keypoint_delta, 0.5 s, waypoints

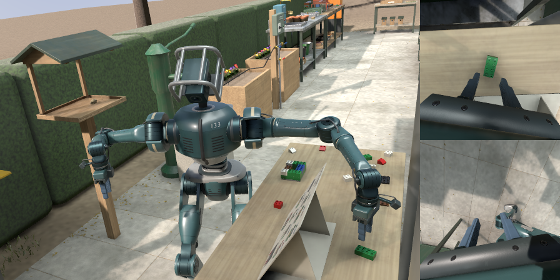R -529 780 1427, 0 100 -1, -1 1 100, 46. L 444 825 1064, 0 100 1, -67 1 -74, 45. Base. Camera 917, -4 38 93, 99 10 0

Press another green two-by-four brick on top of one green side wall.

R500500500 L501529501500500499499500499 B500500500
